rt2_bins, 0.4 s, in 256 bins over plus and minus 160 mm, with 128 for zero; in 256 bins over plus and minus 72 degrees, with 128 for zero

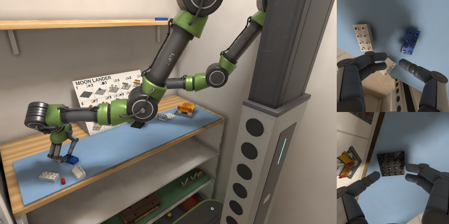R 534 168 43, 0 0 -100, -85 -52 0, 49, tips 0 -34 130, 12 32 131, -12 32 131. L 396 592 69, 1 0 -100, 53 -85 0, 23, tips 0 20 130, 12 -19 131, -12 -19 131. Base. Camera -396 727 626, 69 -58 -44, -63 -77 3

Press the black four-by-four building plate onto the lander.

0 128 128 128 128 128 128 155 128 128 128 128 128 128 128 128 128 120 170 118 128 128 137 210 128 128 128 128 128 128 128 128 128 128 128 128
